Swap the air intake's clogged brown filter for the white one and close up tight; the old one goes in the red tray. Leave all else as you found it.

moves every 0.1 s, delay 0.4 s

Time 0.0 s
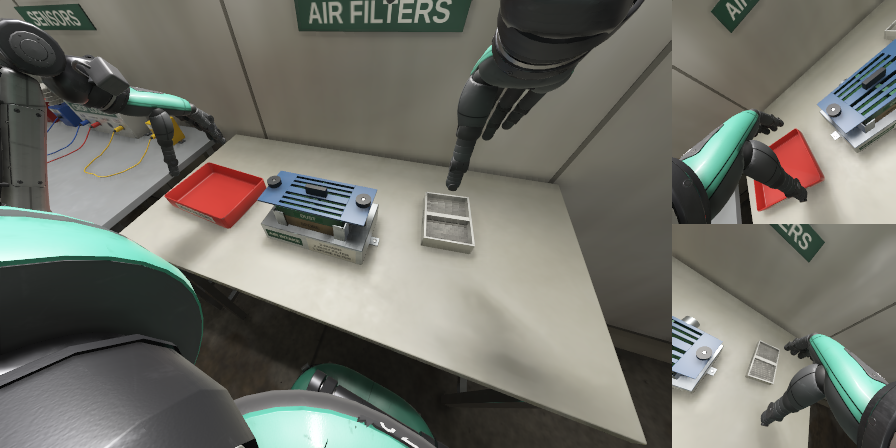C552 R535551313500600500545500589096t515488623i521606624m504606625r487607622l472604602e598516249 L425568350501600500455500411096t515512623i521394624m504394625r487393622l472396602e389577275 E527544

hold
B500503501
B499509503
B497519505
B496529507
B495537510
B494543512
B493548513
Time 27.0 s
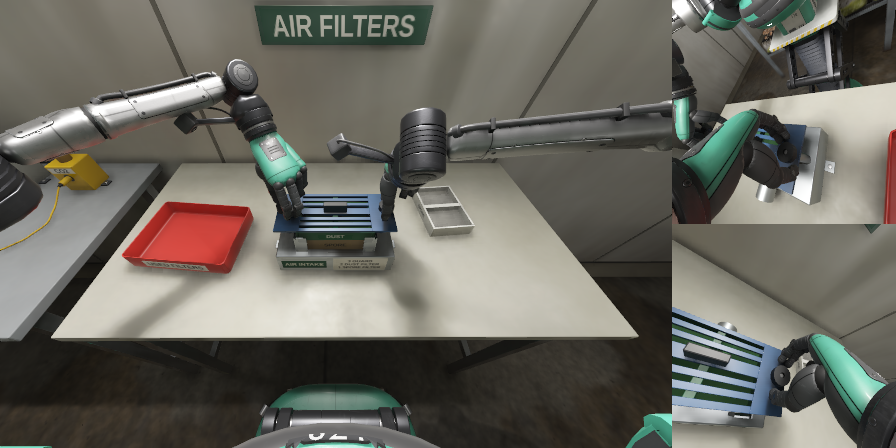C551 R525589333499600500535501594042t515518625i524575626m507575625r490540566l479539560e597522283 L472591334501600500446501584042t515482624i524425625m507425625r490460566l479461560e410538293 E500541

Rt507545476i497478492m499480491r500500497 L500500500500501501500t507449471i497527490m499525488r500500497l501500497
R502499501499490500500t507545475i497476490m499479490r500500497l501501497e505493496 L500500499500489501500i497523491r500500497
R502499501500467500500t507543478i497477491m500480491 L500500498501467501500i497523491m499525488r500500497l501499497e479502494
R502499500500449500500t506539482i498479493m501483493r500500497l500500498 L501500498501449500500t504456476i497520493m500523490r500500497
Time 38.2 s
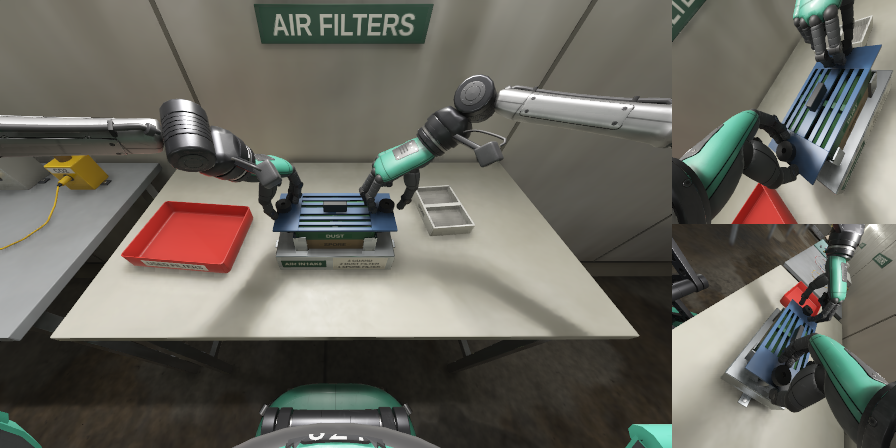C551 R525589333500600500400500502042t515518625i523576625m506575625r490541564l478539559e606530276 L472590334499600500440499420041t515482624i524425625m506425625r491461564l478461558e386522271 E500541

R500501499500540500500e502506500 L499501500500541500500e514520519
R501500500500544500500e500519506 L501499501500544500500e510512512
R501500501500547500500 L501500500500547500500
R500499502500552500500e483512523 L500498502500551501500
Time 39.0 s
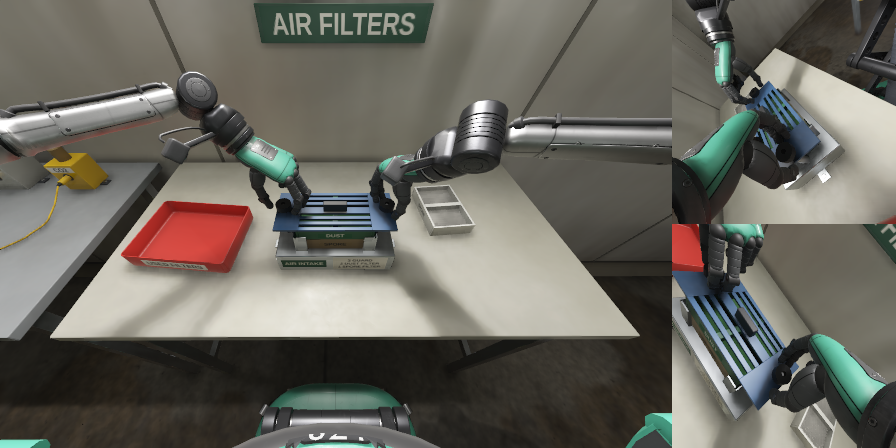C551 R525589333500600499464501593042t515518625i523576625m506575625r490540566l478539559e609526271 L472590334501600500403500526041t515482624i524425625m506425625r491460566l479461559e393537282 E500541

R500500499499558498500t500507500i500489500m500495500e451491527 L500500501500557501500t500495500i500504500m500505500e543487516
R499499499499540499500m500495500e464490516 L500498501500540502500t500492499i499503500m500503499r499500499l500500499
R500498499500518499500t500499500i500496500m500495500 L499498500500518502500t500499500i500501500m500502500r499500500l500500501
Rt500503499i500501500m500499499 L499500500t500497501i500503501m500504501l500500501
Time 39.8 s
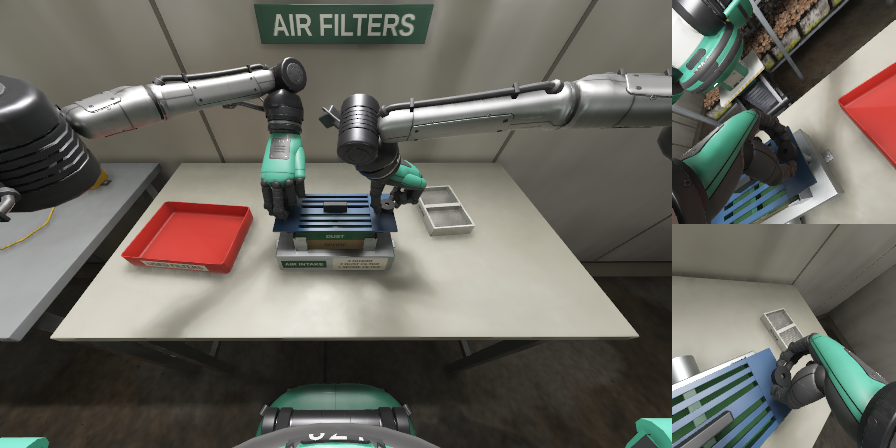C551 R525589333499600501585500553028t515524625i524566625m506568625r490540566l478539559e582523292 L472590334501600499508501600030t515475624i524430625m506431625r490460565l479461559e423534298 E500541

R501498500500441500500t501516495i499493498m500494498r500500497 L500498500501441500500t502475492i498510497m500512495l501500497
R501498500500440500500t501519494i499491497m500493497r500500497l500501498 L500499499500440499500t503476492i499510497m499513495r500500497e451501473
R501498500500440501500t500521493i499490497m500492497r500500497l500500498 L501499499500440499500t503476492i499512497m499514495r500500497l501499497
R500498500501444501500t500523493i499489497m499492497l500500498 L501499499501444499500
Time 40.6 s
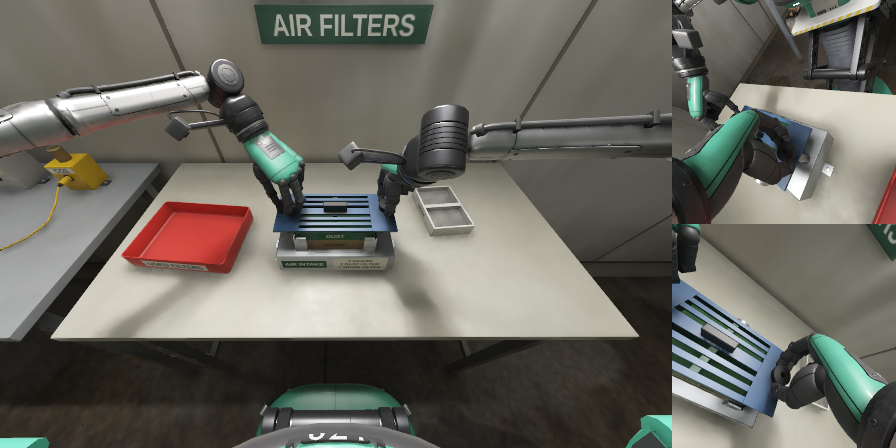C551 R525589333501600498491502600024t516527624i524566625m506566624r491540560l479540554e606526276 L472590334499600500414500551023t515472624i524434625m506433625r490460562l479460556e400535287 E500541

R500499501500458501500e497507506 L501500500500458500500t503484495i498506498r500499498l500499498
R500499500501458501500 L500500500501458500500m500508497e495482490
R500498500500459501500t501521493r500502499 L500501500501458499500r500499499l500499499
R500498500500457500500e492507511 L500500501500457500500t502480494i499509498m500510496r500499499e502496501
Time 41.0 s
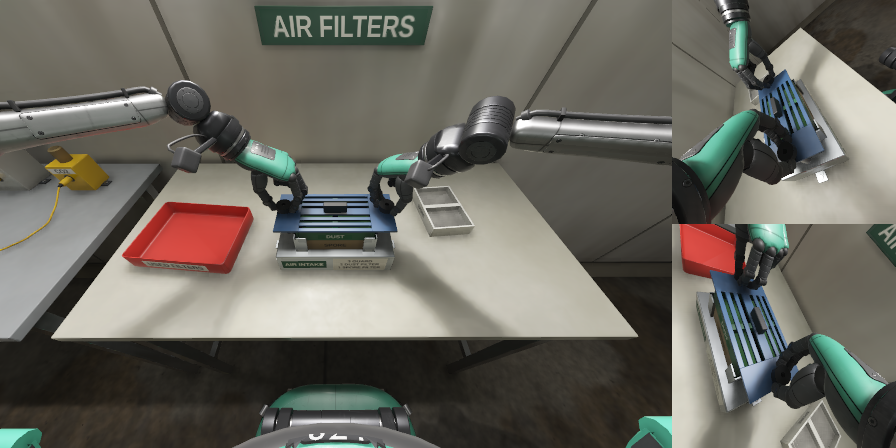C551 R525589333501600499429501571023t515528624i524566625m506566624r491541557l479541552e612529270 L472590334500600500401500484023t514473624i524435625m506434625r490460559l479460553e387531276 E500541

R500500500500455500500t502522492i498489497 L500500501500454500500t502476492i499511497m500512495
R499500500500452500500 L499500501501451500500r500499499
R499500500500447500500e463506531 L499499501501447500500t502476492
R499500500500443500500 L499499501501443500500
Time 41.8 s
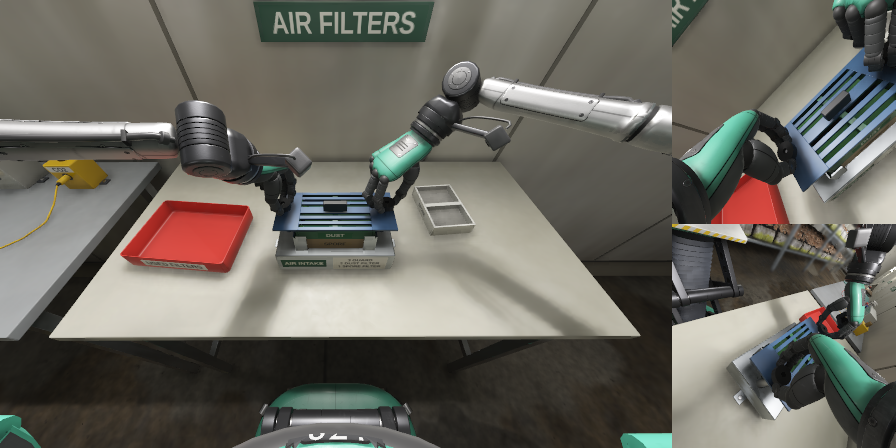C551 R525588333500600500412500452023t515528624i524566625m506567625r490543556l478542551e598535284 L472589333501600500487500401023t515472624i524435625m506434625r490458556l478458551e390524276 E500541

R499490499500466498500 L499489499500466501500t502478493i498509497m500510496e529485511
R499482499 L499481499t502479494i498508498m500510497e515479500
R500479499501498499500 L499478499t501480494m500509497e504480495
R500481500e500486498 L500481499i499508498e502482495
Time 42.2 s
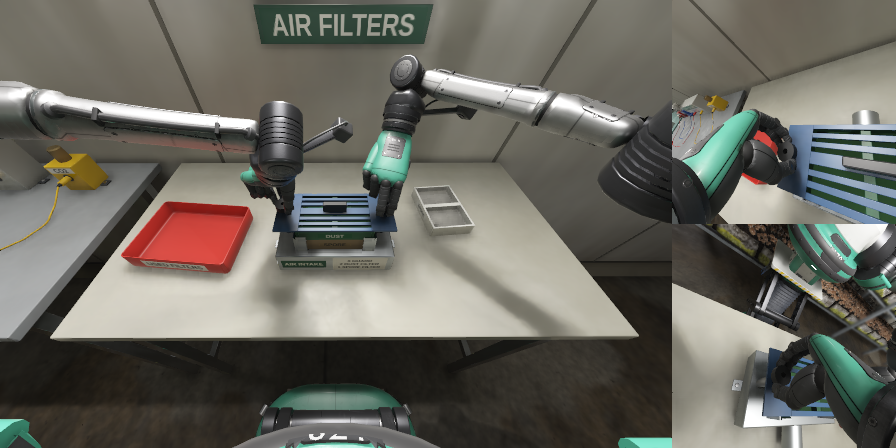C551 R525589333498600500477500403023t515527624i524565625m506566624r490543556l478542551e579535295 L472590334501600500565499424023t515473624i524435625m506434625r490458556l478458551e408522290 E500541

R501490500e499489499 L500490499t501482495
Re500495499 Lt501484496i499508498
Lm499509497
Li499507498
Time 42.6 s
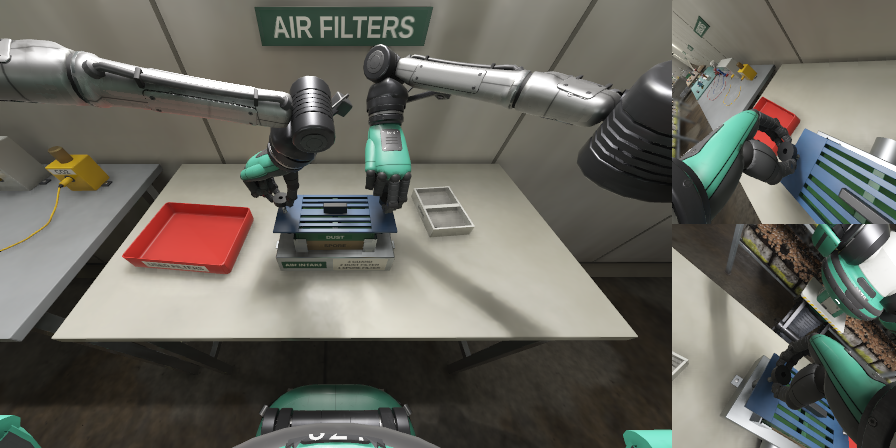C550 R524583333499600500507500400023t515527624i524566625m506566624r490543556l478542551e573530297 L472584334501600501584500446023t515473624i524434625m506433625r490457556l478458551e415516292 E500541

Lm500508497
Lt501485496i499506498
hold
L501499500
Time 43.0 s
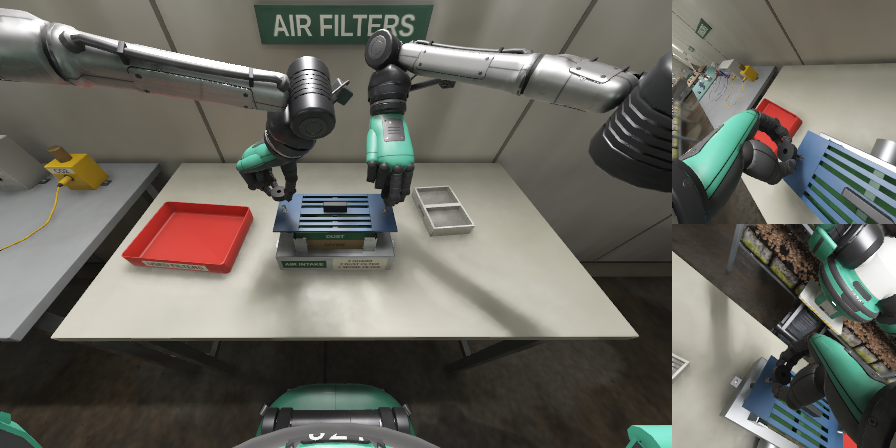C551 R525580333500600500507500400023t515527624i524566625m506566624r490543556l478542551e573527296 L472581334500600500584500446024t515473624i524435625m506433625r490457556l478458551e416513290 E500541

hold
Lt501483495i498507498
hold
R500499499 Lt502482495i498508498m500509497
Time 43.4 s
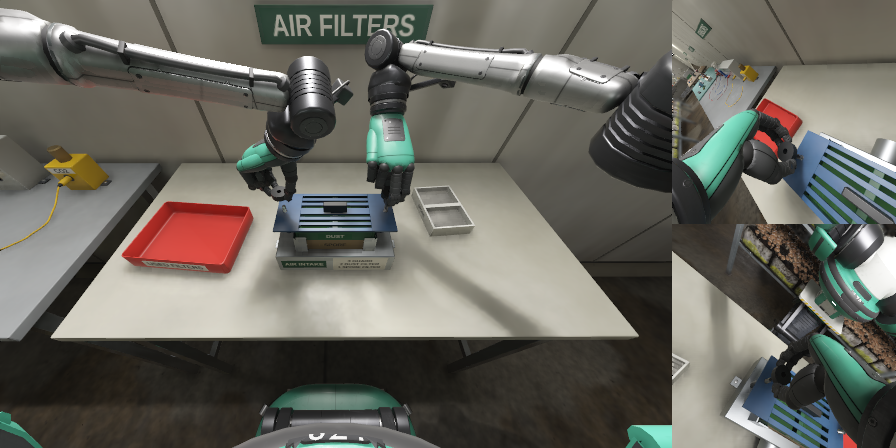C551 R525580333500600500507500400023t515527624i524566625m506566624r490543556l478542551e573527296 L472581334500600500584500446024t515473624i524434625m506433625r490457556l478458551e416513290 E500541

R500498496500505500500 L500499497500505500500t502481494m500510496
R501497491500513500500t503522493m499490496 L500498495500514500500t502480494i499509497
R502500483500522500500e527497490 L500498492500525500500
R502504476500531500500 L499499489500533500500m499510496
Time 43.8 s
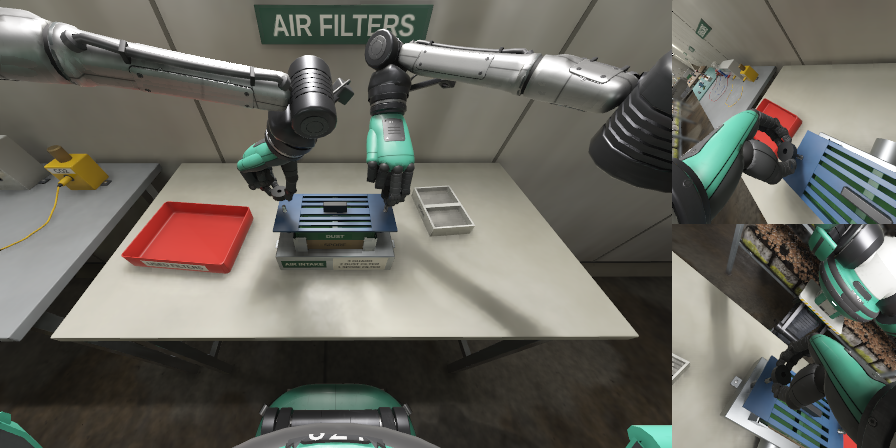C551 R525580333500600500507500400023t515527624i524566625m506566624r490543556l478542551e573527296 L472581334500600500584500446024t515473624i524434625m506433625r490457556l478458551e416513291 E500541

R502508473500536501500 L499501487500537500500
R501511472500538501500e546504475 L500503486500539500500t502479493m499511496e466506478
R501514472500538501500e545503471 L500504487500539500500t502478493i498510497m500511496e465507475
R502516471499539501500e543505467 L499504487500538500500t502477492e466510473
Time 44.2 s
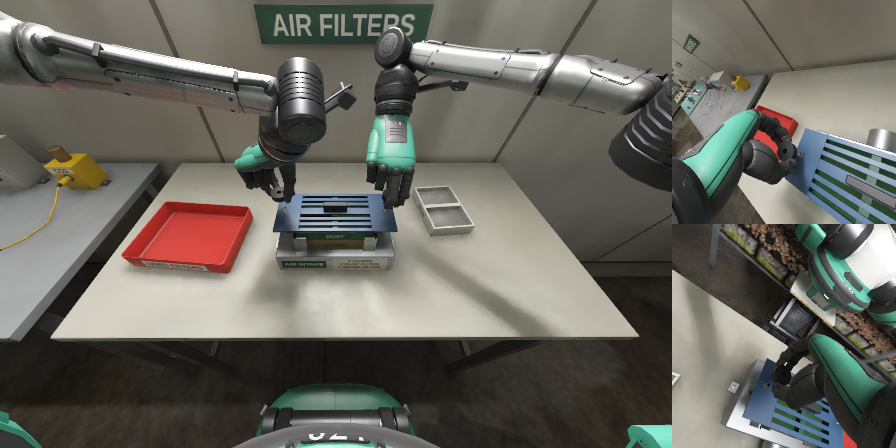C551 R525580329500600500490500401023t515527624i524566625m505566624r490543556l478542551e579527294 L472581332500600500573500431023t515473624i524434625m507433625r490457556l478458551e411512288 E500541

R502519471499539501500e541507464 L499505486499538500500m500512496e468514473
R502523471500539500500e537507462 L500506485499539500500e469517472
R502528471500538500500e533509461 L500508484500539500500e473518472
R502533471500538501500e529511461 L499509483500539500500e475517472
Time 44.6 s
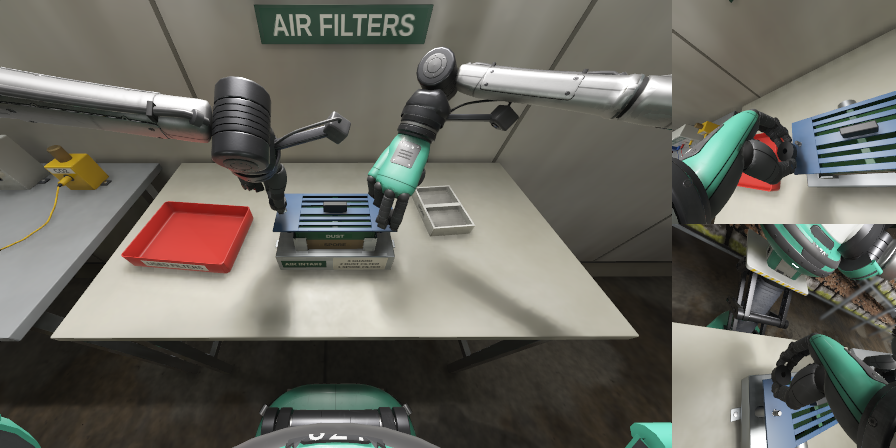C551 R525584318500600501441501419023t515527624i524566625m505566624r490543556l478542551e597528284 L472581327500600500526500403023t515472624i524434625m506434625r490457556l478458551e397514279 E500541

R502540474500535501500e523513466 L499510483499539500500e480517476
R501547478500531501500e515513475 L499511482499539500500t501479493e485515479
R500546484500522501500 L499514481499539500500e489513484
R500538491500511500500 L499517479499539500500e492512489
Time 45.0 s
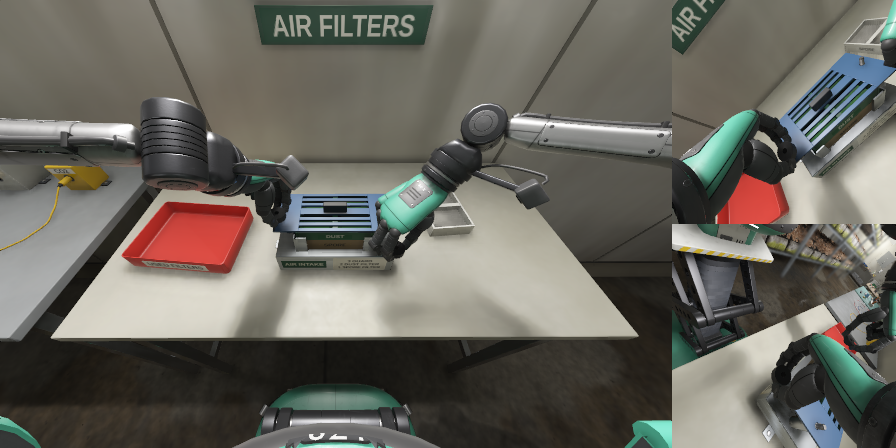C551 R526594307501600500407501463023t515527624i524566625m505566624r490543556l478542551e612531269 L472584321500600500471500404023t515472624i524434625m506433626r490457556l478458551e384520268 E500541

R500529496500504500500t501522493 L499523476499539500500e495512494
R500521499e498511503 L499530472500539500500t501480494m500511496e498513499
R501514500e500511501 L499541472500533500500e501514502
L499550475500523500500e502515507
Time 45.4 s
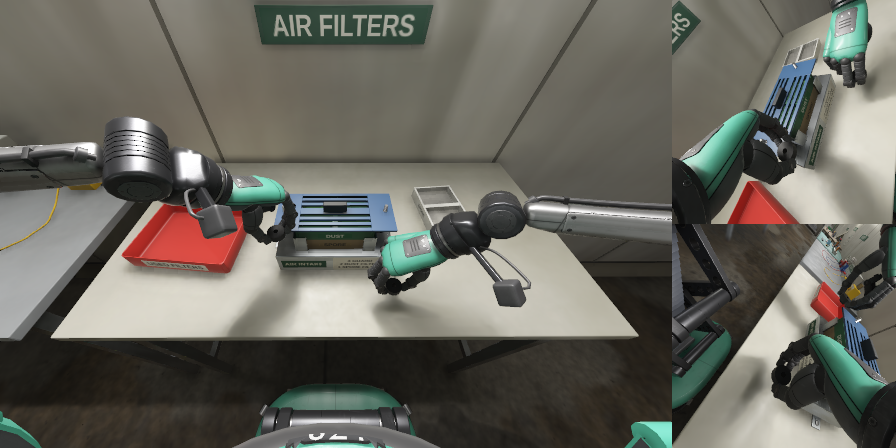C551 R526612297500600500400500505023t516527624i524566625m505566624r490543556l478542551e619536259 L471588313500600500425500434023t515472624i524434625m506433626r490457556l478458551e378526260 E500541

R501502500 L499550481499513500500
L500541490t501480494i499509498
L500531497e502516505
L500522500e502513504
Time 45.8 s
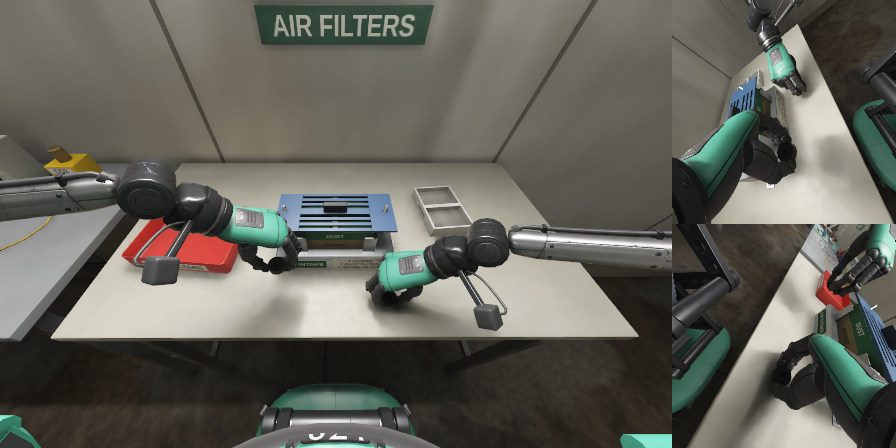C551 R526622296499600500400499509023t515527624i524566625m505566624r490543556l478542551e618540260 L471601303500600500402500481023t515472624i524434625m506433626r490457556l478458551e376532259 E500541

L500513500e500505502
L500505501t501482495i498508498m500510496
Lt501483495m500509497
L500502500500500500500i499507498
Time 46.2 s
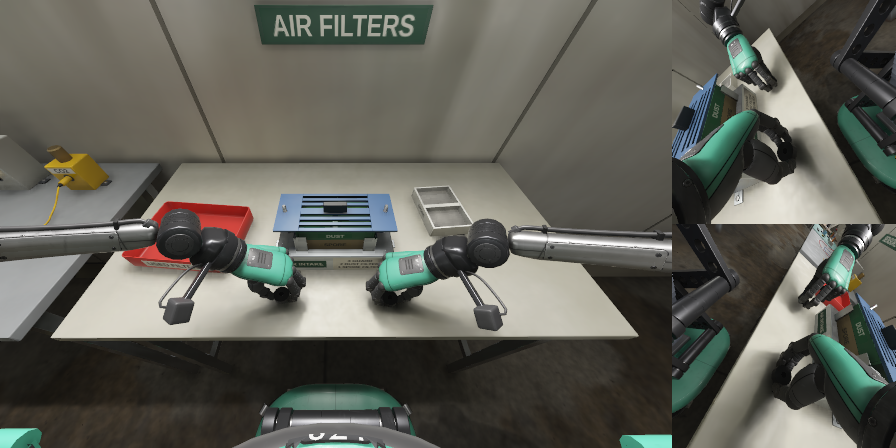C551 R526621296499600500400499509023t515528624i524566625m505566624r490543556l478542551e619540260 L471619297500600500400500492023t515472624i524434625m506433626r490457556l478458551e378538262 E500541

Rt502520494 Lt501483495m500508497
Rt501510498i499495499m500496499 Lt500492498i500503499m500504499
Rt499500500i500501500m500500501 Lt500500501i499500500m500500501
Rt500499500m500501500 Lt500501500i499499500m500499500
Rt500499500i500502500m500502500 Lt500501500i500498500m500498500
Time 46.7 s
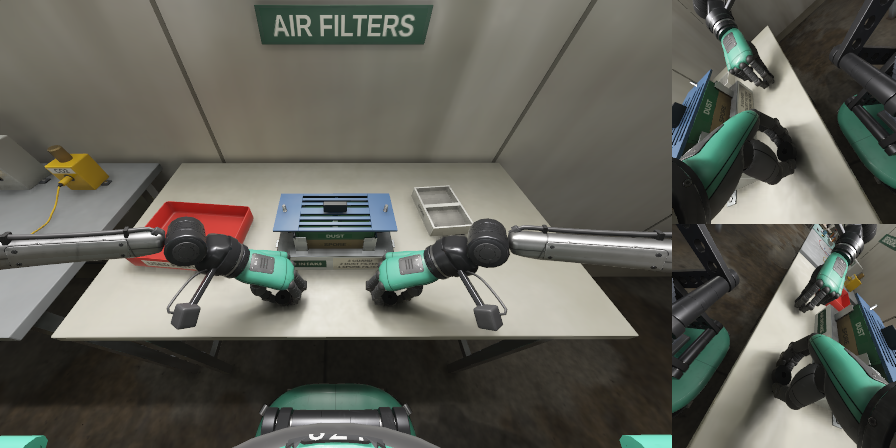C551 R526621296499600500400499509023t515527624i524566625m505566624r490543556l478542551e619540260 L471622298500600500400500492023t515473624i524435625m506434625r490457556l478458551e378539263 E500541

Rt500498500i500502500m500502499 Lt500501499i500497500
Rt500496500i500503500m500503500 Lt500503500i500497500m500496500
R501495500t500490500i500509500m500508500r500499502l500499503 L499494501t500509500i500492500m500490500r500502503l500500502
R500483501t500488501i500510501m501507501r500498506 L498483502t501510500m500489500r500502506l501502505
R497466504500503500500t500493501r500499504l501497504 L492470506t501506500m501494500r500501505l500501503
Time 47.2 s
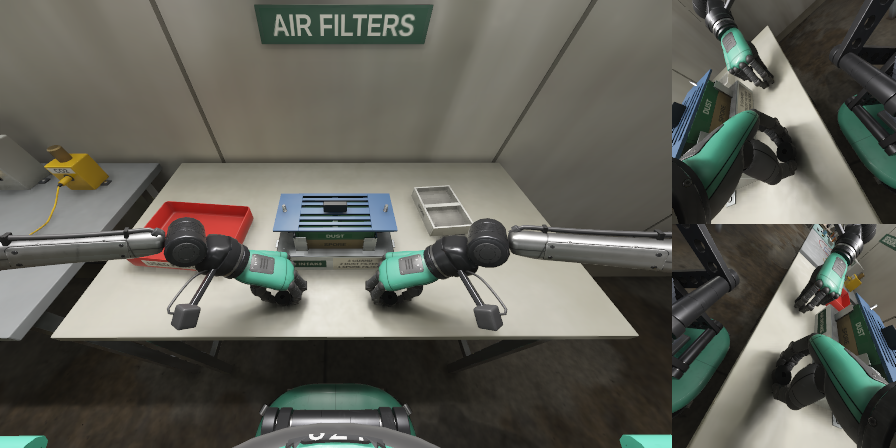C551 R526621296499600500400499509026t515526624i524567625m505568625r490543556l478542551e619540260 L471622297500600500400500492027t514475624i523433625m506432625r490457556l478458551e378539263 E500541

R494452507500508500500t500501500i500501500r500499507l501499505 L482461512t500501500m501500500r500500503l501502505
R489446513500516500500t500507500i500495500m500495500r500499506l501499505 L474456518t500499500r500500502
R483447520500524500500m500495500e496479507 L469455522r500500502
R479454527500531500500i500495500m500495500 L467457524r500500502l500500502
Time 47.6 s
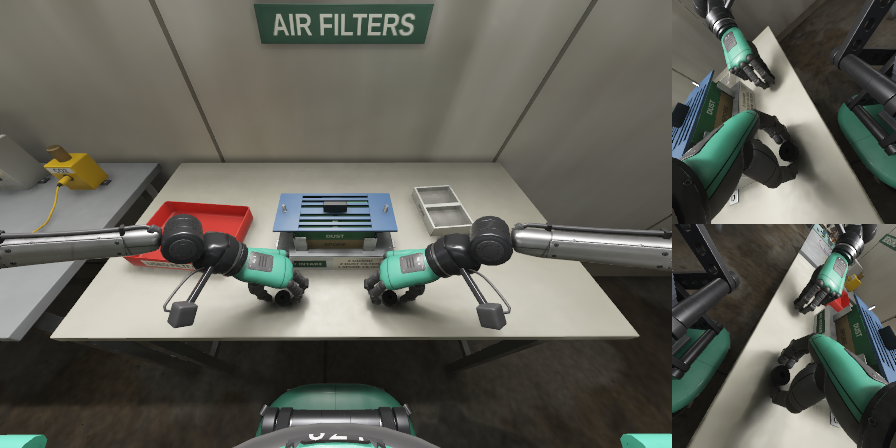C551 R526619296499600500400500509042t515518624i524575625m505575625r490542558l478541553e619539258 L470619298500600500400500492042t515482624i523425625m506423625r490459559l478459553e377539261 E500541

R476462531500535500500t500504500i500495500m500496500 L468460524r500500502
R475470532500537500500t501500500i500499500m500499500 L473467521r500500502
R474476532500538500500t501507499i500496499m500496499r500500499l500500499 L479475516r500500502
R474482532500538500500t500501500i500498500m500499500r500499500l500501500e463477538 L487485509
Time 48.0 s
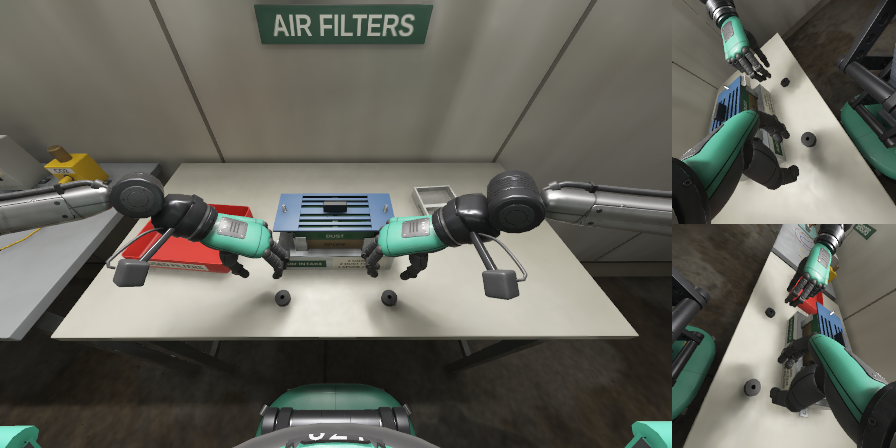C551 R522598302500600500405500530037t515521624i524574626m506572625r490540566l479539559e619533258 L461602305500600500400500492044t515483624i524424625m507423625r490459563l479461558e373536253 E500541

R474486532500538501500t500505499i500496499m500497499r500500499e456477537 L495494504
R475490532500537500500t501514497i499492499m500493498r500500497l500501498
R476494531500536500500t500499500i500501500m500501500r500500501l500499500
R480499525501531500500r500500501l500499501
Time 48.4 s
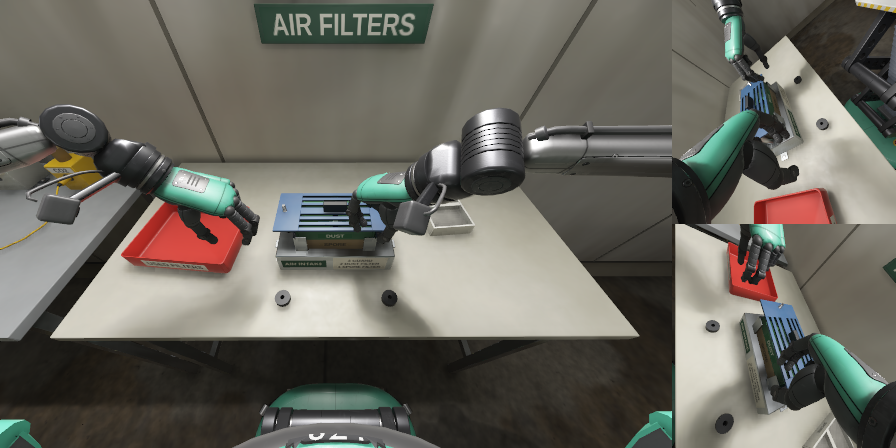C551 R512585314500600500432500573030t515524624i524570625m506569625r490540566l479539559e610524271 L449588313500600500400500492044t515483624i524424625m507423625r490459565l478461559e373535249 E500541

R485503518501523500500
R492504511500514500500m500501501
R497502504t500499501
hold
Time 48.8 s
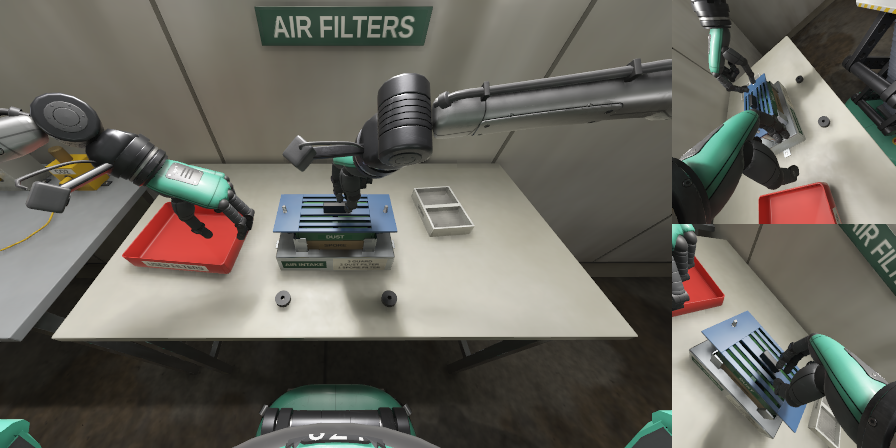C551 R502580328500600499478501598015t516534622i523564624m506564624r490540564l479540558e591517286 L448587315500600500400500492044t515483624i524424625m507423625r490459566l478461559e373534250 E500541

hold
R500502500t500501500
R500509500t500502500
R500517499t500506499i500498500m500497499r500500499l500500499e499504502
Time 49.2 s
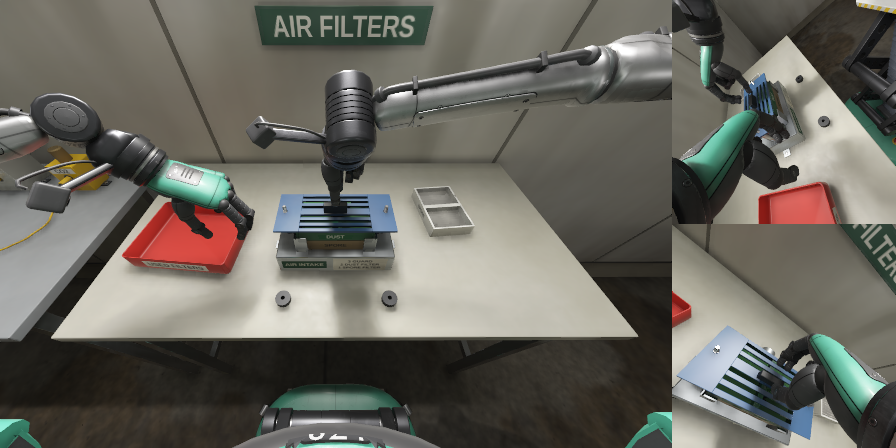C551 R498581333500600500501500600028t515526624i524568625m506568625r490540566l478539560e581516291 L448587315500600500400500492044t515483624i524424625m507423625r490459566l478461559e373534250 E500541

R501520499t500502500i500499500m500498500r500500501l501500500e498506503
R501517500t500504500i500494500m500493500e497505503
R500510500t500503500i500490500m500491500r500500501
Rt500504500m500495500
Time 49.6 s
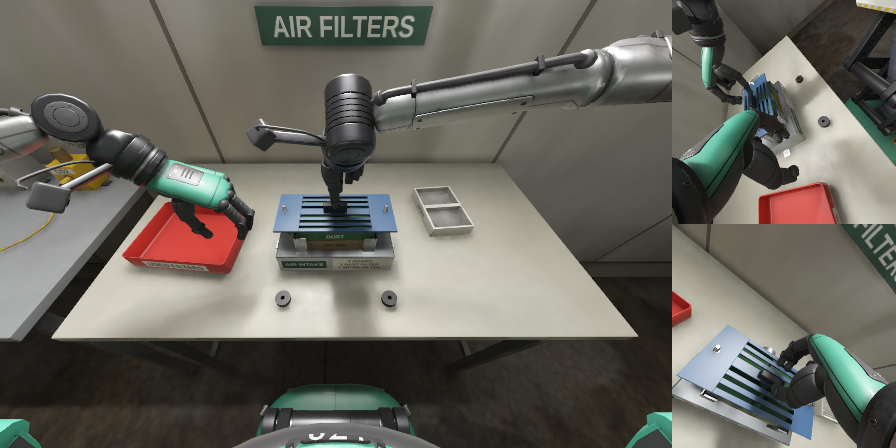C551 R498583333500600500501500600027t515526625i524568625m506568625r490540566l478539560e581517291 L448587315500600500400500492044t515483624i524424625m507423625r490459566l478461559e373534250 E500541

Rt500504500i500495500m500496500
Rt500504500i500498500m501500500
Rt500501500i500499500
Rt500505499i499497499m500497499r500500499l500500499
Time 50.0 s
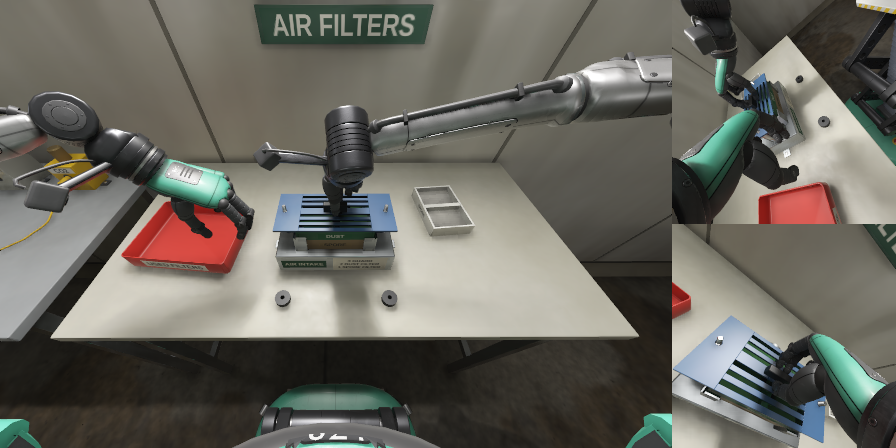C551 R498589333500600500500500600016t515531624i524562625m506561625r490540567l479539560e580519292 L448587315500600500400500492044t515483624i524424625m507423625r490459566l478461559e373534250 E500541

Rt501510497i499494498m499494498r500500497l500500498
Rt501513495i498492497m499493497l500500497
R500498499r500500497
R500488499t501514495i499492497m500493497r500500497l501501497
R501475499t501513496r500500497
R503466499r500500497l501501498
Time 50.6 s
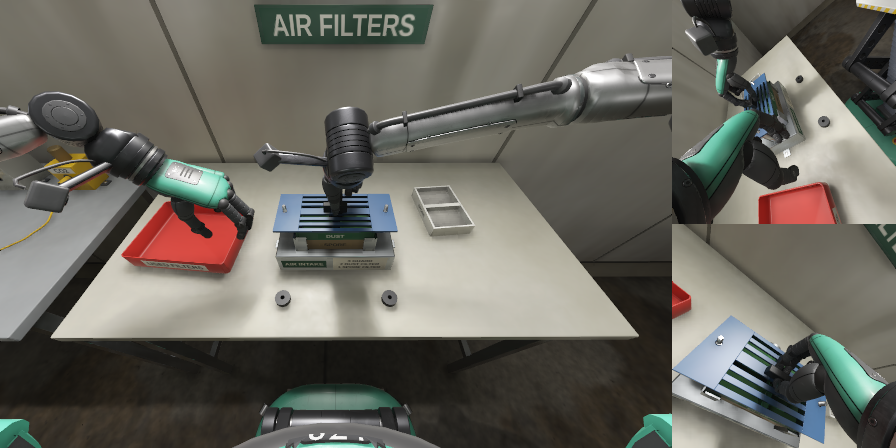C551 R498589333500600500500500600008t515534624i524558625m506558625r490540565l479539559e580519292 L448587315500600500400500491044t515483624i524424625m507423625r490459566l478461559e373534250 E500541

R509463497r500500497l500500498 L502499500t500497500i500502500m500503500
R528467493e528488481 L513500505500501500500t500495500i500504500m500505500e504493513
R549474489i498493498r500501497l500500498e546493470 L528501511500502500500m500505500e510489528
R564485486e556503461 L545501517500502500500t500496500i500504500m500505500e518486542
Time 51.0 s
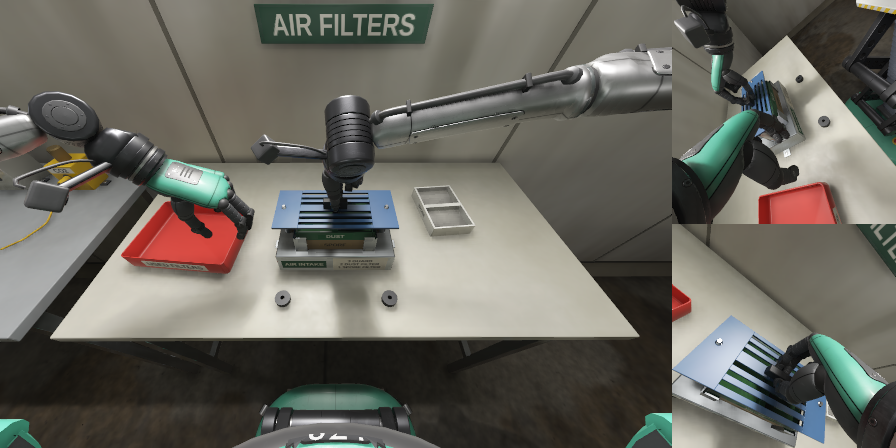C551 R498585333500600500500500600007t515535624i524557625m507558625r490540561l479540555e581517291 L448587314500600500400500492044t515483624i524424625m507423625r490459566l478461559e373534249 E500541

R569493484e559514454 L557501522500503500500t500497500i500504500m500504500e527486552
R570500484r499501499l500501499e556522447 L562501524501503500500t500497500e537487553
R569505484e551529442 L562501525501503500500t500495499m500503499e542489552
R567512484e544534437 L561501524501503500500t500499500m499500500
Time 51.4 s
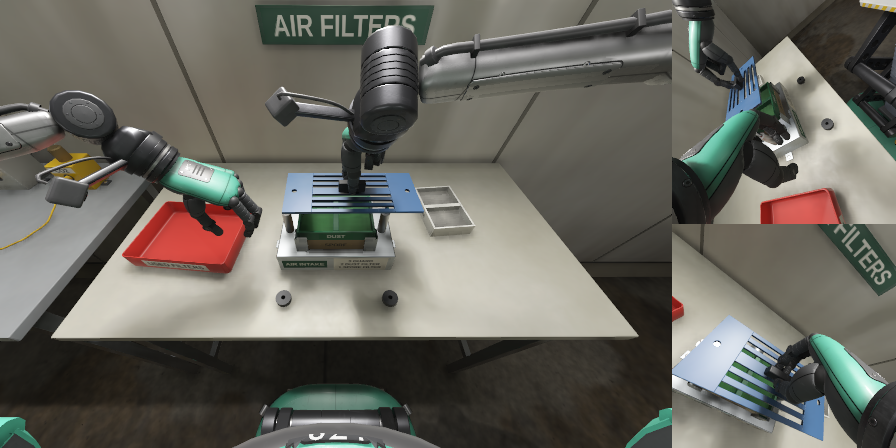C551 R509572331500600500500500600007t515535624i524557625m507557625r491540558l479540553e593513283 L454587317500600500400500493036t515479624i523427625m507428625r490459566l478461559e375532255 E500541

R566519483r500502499l500501499 L558501522t500495499i500502500m500503499
R564526484 L547500518501502499500t501487497i499506499m500506498r500500497l500500498
R561532485 L533500513t500499500i500500501m500501500r499500500l501500500
R554540487 L516500507t499505501m500497501r500500501
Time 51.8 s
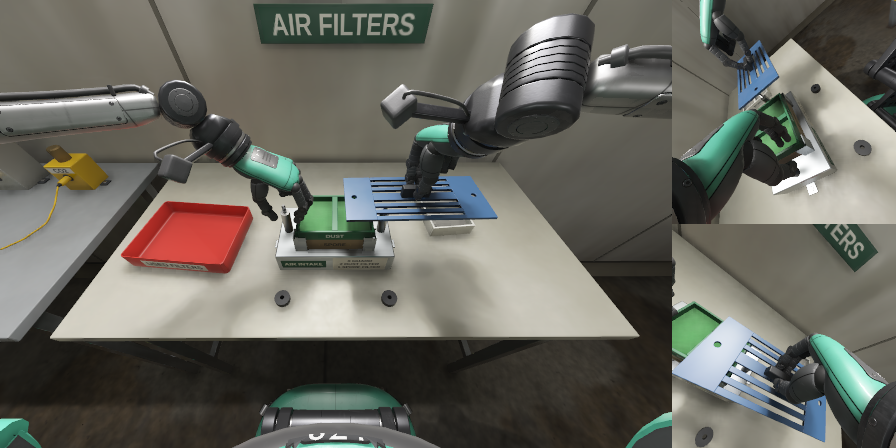C551 R537571324499600500500500600007t515535624i524557625m507557625r490541557l479541551e615521261 L478588326500600500400500497028t515475624i523431625m507432625r490459566l478461559e389526276 E500541

R547547488 L505500502t499508502i501497501l500500501
R537555491e497519461
R527560493 L499499500500500500500
R516554496
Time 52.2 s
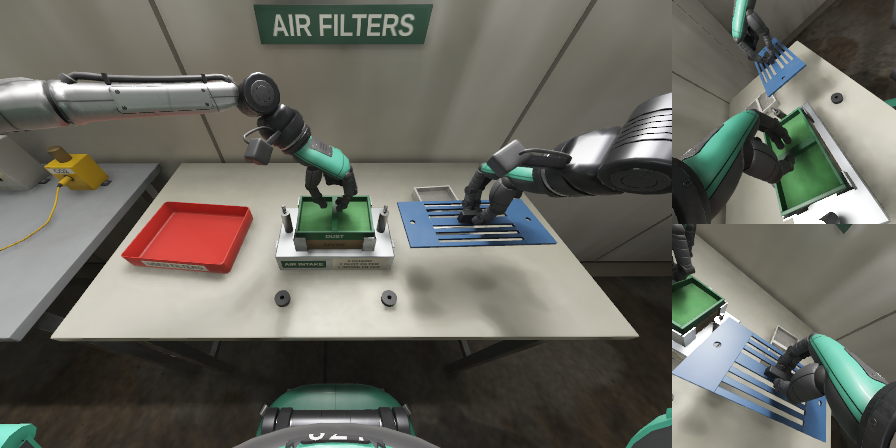C551 R563582317499600500500500600007t515535624i524557625m507557625r490543556l478542551e626538233 L498588334500600500400500500016t516467622i523435625m506436624r490460564l479461558e405526289 E500541

R508544498e501493507
R502530500e502490513
R499520500e501495510
R499509500e501498505
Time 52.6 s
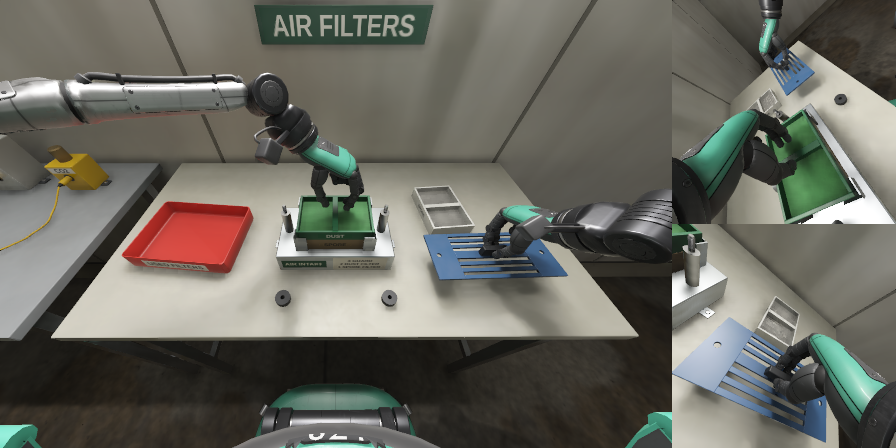C551 R580604314500600500500500600007t515535624i524557625m507557625r490543556l478542550e625547217 L500588334500600500400500500027t515474624i524432626m506432625r490459566l478461560e407527290 E500541

Re500500501
hold
hold
hold
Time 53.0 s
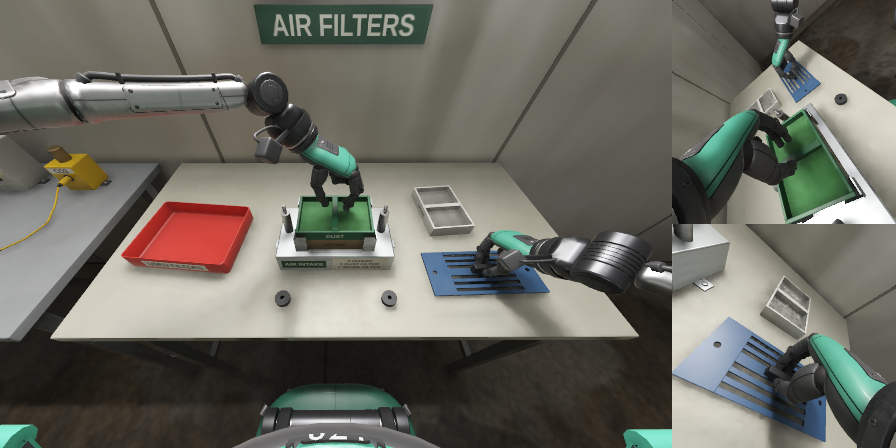C551 R582619313500600500500500600007t515535624i524557625m507557625r490543556l478542550e626544220 L499588334500600500400500500027t515475624i524432626m506432625r490459566l478461560e407527290 E500541

hold
hold
hold
L499500501
